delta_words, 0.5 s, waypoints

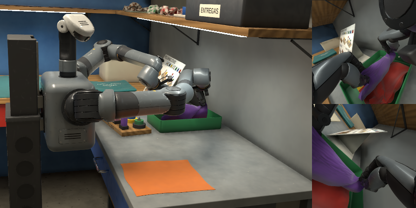R 242 441 1833, 30 91 29, -11 -26 96, 0, tips 14 41 122, 23 46 123, 6 54 122, -14 43 56. L 85 442 1778, 41 90 13, -13 19 -97, 0, tips 17 -36 123, 24 -50 125, 6 -45 123, -14 -43 56. Base. Camera 549, 1 24 97, 100 -5 0

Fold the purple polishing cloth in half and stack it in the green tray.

R left 7 up 28 away 26 tipaway 3 open 1t506525488i499485493m500492496r500499500 L left 8 up 28 away 26 tipaway 3 ccw 1 tipright 1t504467484i499519491m500511493r500501501 B500500500
